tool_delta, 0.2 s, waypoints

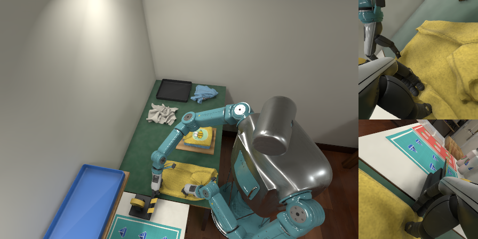R -182 1177 403, -1 100 -1, -30 -1 -95, 22, tips 15 28 124, 21 65 125, 4 65 125. L 8 1177 376, 0 100 0, 94 0 -35, 26, tips 15 -26 124, 21 -68 125, 4 -67 125. Base. Camera 1195, -4 78 62, 100 5 0

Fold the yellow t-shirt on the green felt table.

R500500503501500500499t500500500i500500500m500500500 L500500503500500500499t500500500i500500500m500499501 B500500500
